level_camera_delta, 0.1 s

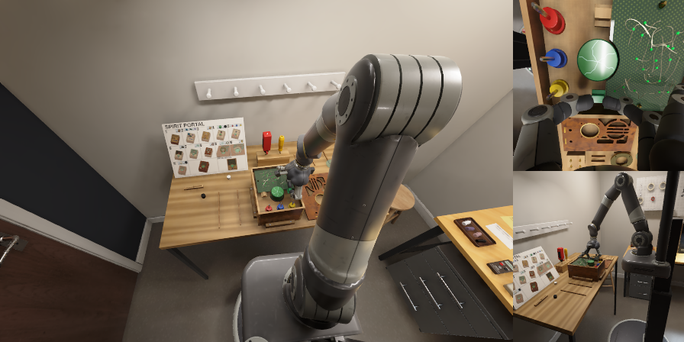R 158 699 465, -10 100 2, -15 -3 99, 13, tips 0 -20 159, 30 125 157, 0 17 161, -30 124 157. Base. Head -5 50. Camera 823, 0 77 64, 100 0 0

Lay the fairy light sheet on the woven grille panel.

R500500500500500500487t500507496i500502499m500488494r500501499 B500500500 E500500
